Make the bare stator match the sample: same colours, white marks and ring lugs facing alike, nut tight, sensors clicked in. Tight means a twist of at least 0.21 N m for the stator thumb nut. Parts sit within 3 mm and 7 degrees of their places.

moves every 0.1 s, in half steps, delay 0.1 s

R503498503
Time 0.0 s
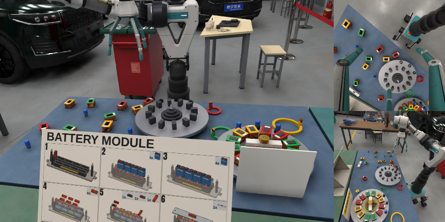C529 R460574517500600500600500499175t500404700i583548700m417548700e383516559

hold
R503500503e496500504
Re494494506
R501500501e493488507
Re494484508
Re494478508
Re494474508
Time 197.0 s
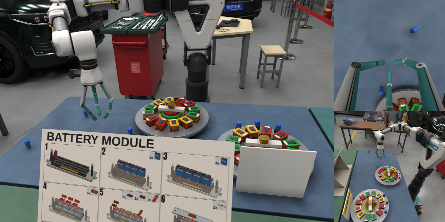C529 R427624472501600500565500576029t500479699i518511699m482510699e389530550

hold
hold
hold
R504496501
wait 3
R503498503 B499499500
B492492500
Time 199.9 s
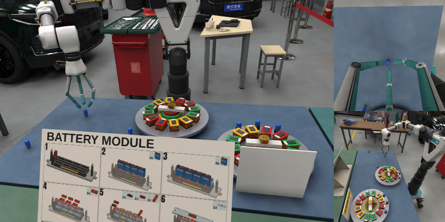C529 R404626498500600500565500576029t500479699i518511699m482510699e365530574

R506544494t500502500i498499500m502499500
R503530500t500505500i496498500m504498500
hold
R503504503t500505500i496497500m504498500
Rt500505500i496497500m504497500
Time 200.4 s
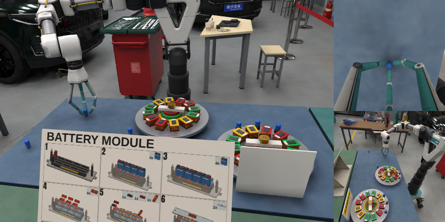C529 R404632497500600500565500576020t500484699i514508699m486508699e366532572

Rt500505500i496497500m504497500
Rt500501500i499500500m504498500
Rt500499500m504498500
Rt500508497i490494496m509495496
Rt500516494i481489492m516490492
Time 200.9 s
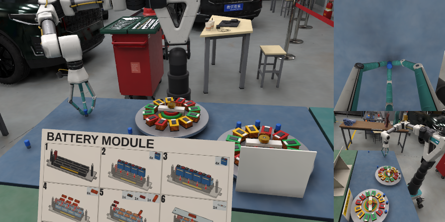C529 R405632497500600500565500576014t500486699i513507700m490506700e366532572

Rt500516494i480488492m517490492
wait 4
R501496501
hold
hold
R501486501
R501474501
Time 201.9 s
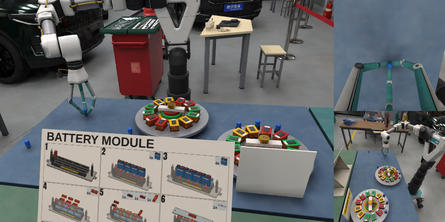C529 R404632497500600500565500576011t500488699i512507699m491505699e366532572

R501456501
R507446504500498500500
R530440505500488500500t500513496i482487492
R561444508500478500500
R599460512500464500500
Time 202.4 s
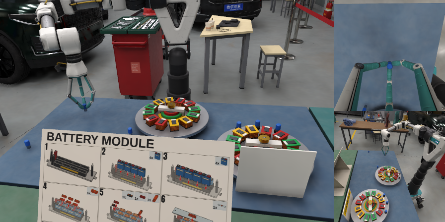C529 R406623497500600500563500578011t500488699i512507699m491505699e365530573

R629478517500456500500
R645492520500448500500
R652498524500446500500e526518413
R654498526501446499500
R651498529501446499500
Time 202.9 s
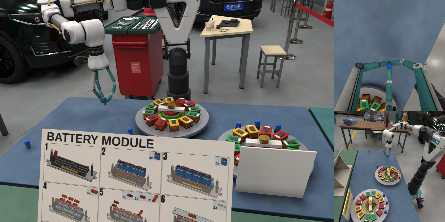C529 R434620500500600500533500594011t500488699i512507699m491505699e370534557

R651498531501446499500
R650498533500444500500
R651498534500444500500
R650498536500446500500e585526384
R638498536500450500500e590522392
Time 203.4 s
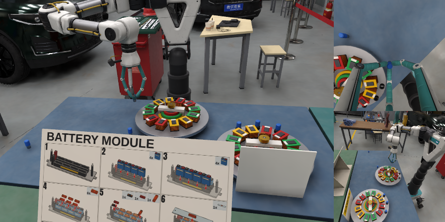C529 R465620506500600500493500600011t500488699i512507699m491505699e384541531

R623498534499456499500e587516409
R594500528500466497500
R565504521500476497500
R537504512
hold
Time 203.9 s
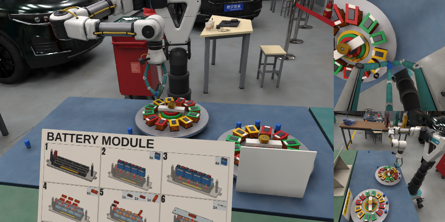C529 R487620511500600500467500594011t500488699i512507699m491505699e399544516

R506498503500498500500
hold
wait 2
R504502504
R504508507
R504518507
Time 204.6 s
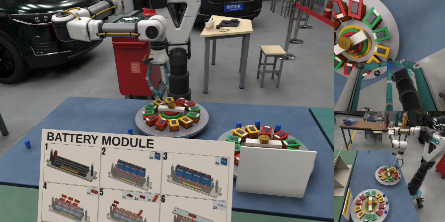C529 R488621512500600500465500594011t500488699i512507699m491505699e399544516

R501524504
R501526501
R501522501
R503526503t501516495i478486490m516490493
R504528504t501518494i472485488m515490494
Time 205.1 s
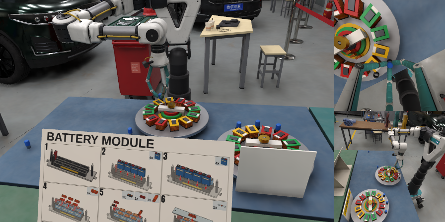C529 R488624512500600500465500594011t500488699i514506699m493504697e400547516

Rt501520492i471484486m519488491
Rt501520493i472484488
R501506501t500520492i473486489m522487490
R501496501
R500488503
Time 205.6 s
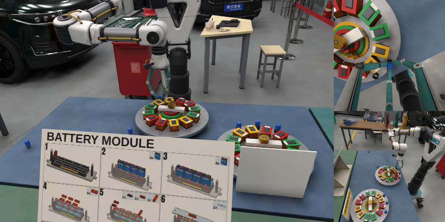C529 R488626512500600500465500594010t500489698i513506699m493504697e400547516

R500484503
R500484503t500517494i476487490m519489491
Rt500519493i474486489m522488490
Rt500520492i473485487m523487488
R501486501499500501500i473485488
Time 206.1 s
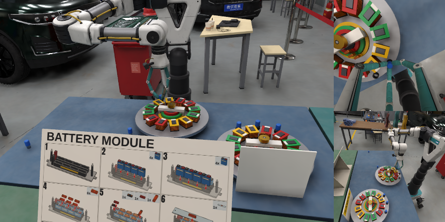C529 R488625512500600500465500594011t500488699i513506699m492504699e400547516

hold
hold
hold
R501490501t500510497i486492495m512493495
R501494501t500501500i500500501m501500500
Rt500499500i501500500m499500500
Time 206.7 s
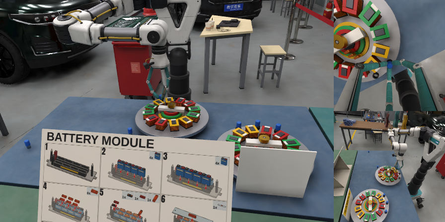C529 R488625512500600500465500594012t500487699i514507700m491505699e400547516

Rt500499499i501501499m499501499
Rt500498499i501501499m499501499
Rt500498500i502501500m498501500
Rt500496500i503502500m494504500
Rt500496501i501501500m495503501
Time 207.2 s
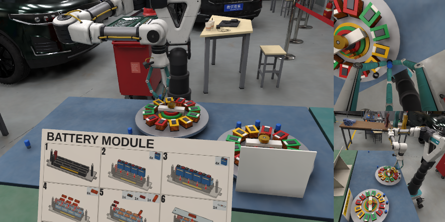C529 R488624512500600500465500594020t500484699i516509700m488507699e400546516

R503492503m496503501
R503480503
R489468494500508500500t500498500i502501500m497502500
R463458480500520500500
R430464460500536500500
